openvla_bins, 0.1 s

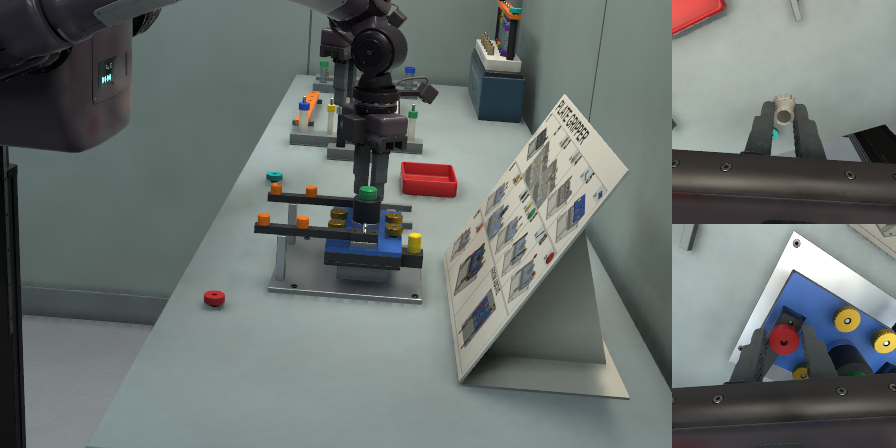R 49 -52 1504, -6 95 31, 51 30 -80, 33. L 14 -220 1749, -7 95 31, -48 25 -84, 17. Base. Camera 525, 6 -95 -32

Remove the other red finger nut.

128 129 128 129 129 129 0 128 128 128 128 128 128 0 128 128 128
